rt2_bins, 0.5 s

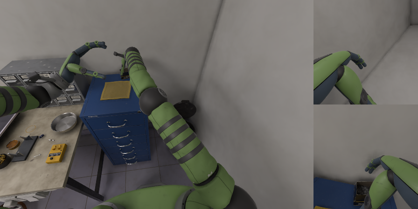R 910 122 949, 26 40 -88, 97 -11 23, 118, tips 15 -28 141, 23 110 144, 6 111 144. L 521 130 1208, 1 -100 4, -91 -3 -42, 118, tips 15 27 141, 23 -110 144, 6 -110 144. Camera 52 -9 1449, 68 -9 -73, -13 -99 0

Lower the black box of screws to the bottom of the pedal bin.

0 128 134 129 129 128 128 0 128 128 128 128 128 128 128 128 128 128 128 128 128 128 128 0 128 128 128 128 128 128 128 128 128
